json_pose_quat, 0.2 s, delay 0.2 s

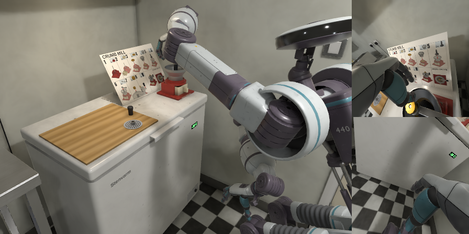R 250 132 520, 0 0 -100, 100 8 0, 119, tips 21 -14 152, 30 130 154, 6 130 155. L 952 50 1083, -1 -1 -100, -50 -87 1, 29, tips 20 -36 152, 33 -86 154, 9 -85 155. Base. Camera -236 824 1428, 72 -51 -47, -57 -82 1
{"right": {"position": [0.250, 0.132, 0.520], "rotation": [0.001, 0.676, 0.736, 0.001], "gripper": 0.119, "thumb": [0.021, -0.014, 0.152], "index": [0.030, 0.130, 0.154], "middle": [0.006, 0.130, 0.155]}, "left": {"position": [0.952, 0.050, 1.083], "rotation": [0.005, 0.966, -0.259, -0.003], "gripper": 0.029, "thumb": [0.020, -0.036, 0.152], "index": [0.033, -0.086, 0.154], "middle": [0.009, -0.085, 0.155]}, "base": [0.000, 0.000, 0.000]}

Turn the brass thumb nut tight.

{"right": {"position": [0.249, 0.131, 0.521], "rotation": [0.001, 0.676, 0.737, 0.002]}, "left": {"position": [0.916, 0.020, 1.083], "rotation": [-0.003, 0.973, -0.229, 0.002], "gripper": 0.037, "thumb": [0.022, -0.029, 0.153], "middle": [0.009, -0.086, 0.155]}, "base": [0.000, 0.000, -0.001]}
